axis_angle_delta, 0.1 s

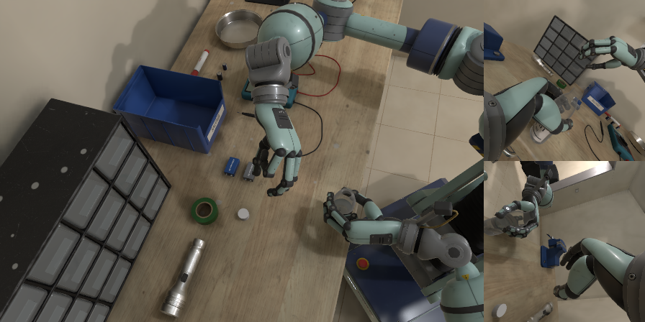R 572 -205 190, 60 28 -75, -15 96 23, 44, tips 15 17 125, 24 76 126, 6 76 125, -10 40 66. L 440 -150 78, 0 -95 -31, -100 0 -1, 18, tips 16 -29 124, 24 -61 124, 7 -63 124, -10 -43 56. Camera 671 58 771, -11 -48 -87, -90 42 -12

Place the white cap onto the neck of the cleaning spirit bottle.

right position: 2.7 -1.1 -0.9; rotation: -0.07 0.78 -0.62 9.6; gripper: 4.4; thumb: 0.0 0.0 -0.1; index: 0.0 0.0 0.0; middle: 0.0 0.0 0.0; ring: 0.0 0.0 0.0
left position: 0.1 -0.1 -0.3; rotation: -0.51 0.86 0.00 0.6; gripper: 0.3; thumb: -0.1 -1.9 -0.5; index: -0.1 0.6 -0.2; middle: -0.1 1.3 -0.7; ring: 0.0 0.1 0.0
